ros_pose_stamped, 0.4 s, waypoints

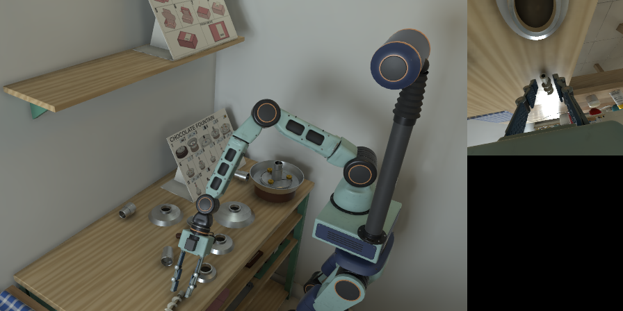R 391 491 818, -7 57 -82, -99 -13 0, 40. Base. Camera -223 1291 1897, 43 -75 -50, -85 -53 6
pose: {position: {x: 0.3914, y: 0.4907, z: 0.8184}, orientation: {x: -0.716, y: 0.629, z: 0.227, w: 0.201}}
gripper: {position: 0.0404}
base: {forward: 0.0000, left: 0.0000, turn_left: 0.000}

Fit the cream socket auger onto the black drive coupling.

pose: {position: {x: 0.3909, y: 0.4903, z: 0.8074}, orientation: {x: -0.716, y: 0.629, z: 0.227, w: 0.201}}
base: {forward: -0.0001, left: -0.0001, turn_left: 0.000}
